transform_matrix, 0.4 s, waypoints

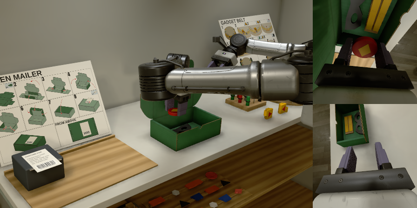R 642 -127 202, 0 83 -56, 100 -2 -3, 44. L 564 155 129, 0 0 -100, -100 -5 0, 52. Base. Camera -373 1031 673, 71 -59 -38, -63 -77 2
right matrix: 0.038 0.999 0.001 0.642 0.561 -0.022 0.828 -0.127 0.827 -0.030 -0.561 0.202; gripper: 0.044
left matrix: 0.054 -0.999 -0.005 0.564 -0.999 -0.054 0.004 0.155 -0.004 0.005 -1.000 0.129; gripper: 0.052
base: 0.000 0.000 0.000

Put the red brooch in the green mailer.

right matrix: 0.041 0.999 0.005 0.641 0.570 -0.027 0.821 -0.128 0.820 -0.031 -0.571 0.201
left matrix: 0.089 -0.996 0.001 0.560 -0.996 -0.089 -0.003 0.055 0.003 -0.001 -1.000 0.119; gripper: 0.042
